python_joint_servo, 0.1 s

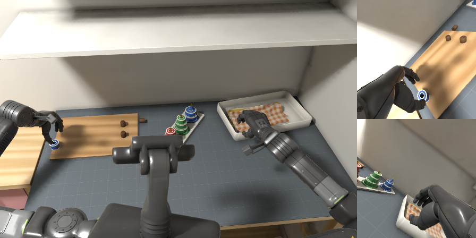R joints 99 67 -71 116 -125 33 -142, 626 -196 107, 54 30 -79, 69 38 61, 30, tips 15 24 124, 21 69 125, 4 69 125, -13 70 122, -28 72 109. L joints 103 94 -65 105 87 -73 14, 484 496 71, 1 -1 -100, -100 -3 -1, 49, tips 15 -15 125, 24 -78 126, 6 -79 125, -10 -40 66, -22 -39 60. Torso joints 99. Base. Camera -198 -105 855, 73 14 -67, 19 -98 1
right.servo_j([1.736, 1.164, -1.246, 2.019, -2.190, 0.573, -2.478])
right.gripper.move(0.030)
right.move_thumb(0.015, 0.024, 0.124)
right.move_index(0.021, 0.069, 0.125)
right.move_middle(0.004, 0.069, 0.125)
right.move_ring(-0.013, 0.070, 0.122)
right.move_little(-0.028, 0.072, 0.109)
left.servo_j([1.799, 1.636, -1.127, 1.838, 1.521, -1.278, 0.253])
left.gripper.move(0.049)
left.move_thumb(0.015, -0.015, 0.125)
left.move_index(0.024, -0.078, 0.126)
left.move_middle(0.006, -0.079, 0.125)
left.move_ring(-0.010, -0.040, 0.066)
left.move_little(-0.022, -0.039, 0.060)
torso.move(0.099)
base.move(0.000, 0.000, 0.000)

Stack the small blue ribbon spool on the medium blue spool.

right.move_index(0.021, 0.070, 0.125)
right.move_middle(0.004, 0.070, 0.125)
left.servo_j([1.782, 1.664, -1.140, 1.824, 1.537, -1.244, 0.213])
left.move_thumb(0.015, -0.014, 0.125)
left.move_middle(0.006, -0.079, 0.126)
left.move_little(-0.021, -0.039, 0.059)
